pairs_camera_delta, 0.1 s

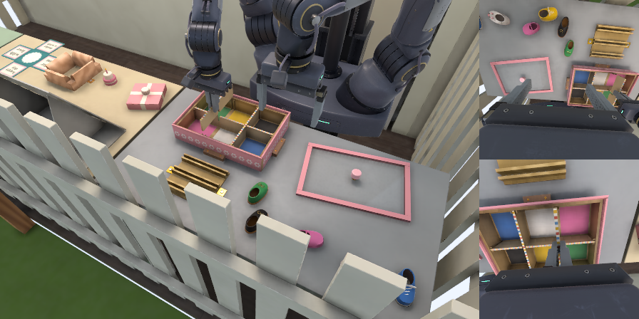R -77 -158 945, 3 63 77, -88 -35 32, 4. L 104 -103 682, 4 63 77, -88 -34 33, 110. Base. Camera 732, -4 -63 -77

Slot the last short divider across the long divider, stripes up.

R: position x=+0 y=+3 z=+3 grip=-4 | L: position x=+0 y=+0 z=+0
